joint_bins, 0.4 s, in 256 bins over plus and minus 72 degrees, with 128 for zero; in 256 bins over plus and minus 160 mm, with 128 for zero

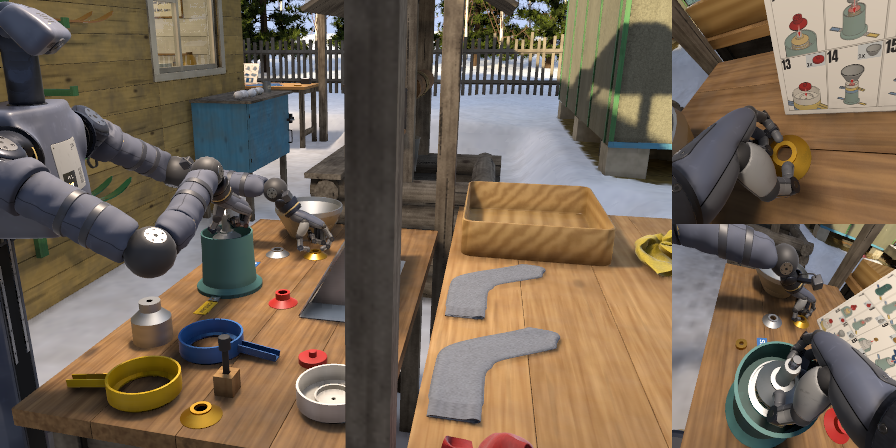R joints 61 12 -70 103 55 -68 41, 434 146 150, -23 21 -95, 68 73 0, 27, tips 17 18 106, 16 76 107, 6 44 80, -10 41 66, -21 40 58. L joints 44 48 -49 71 59 -43 33, 659 354 12, 6 -30 -95, -98 -21 1, 17, tips 17 -23 107, 17 -68 108, 6 -43 67, -10 -40 59, -21 -40 54. Torso joints 639. Base. Camera 669 -1314 614, 3 96 -29, 100 -3 -1

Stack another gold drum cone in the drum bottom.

140 125 135 130 139 117 132 71 128 128 128 128 128 128 127 127 125 128 128 128 128 127 129 130 138 130 148 137 117 122 7 128 128 128 128 128 128 128 127 125 128 127 127 128 127 126 128 128 128 128
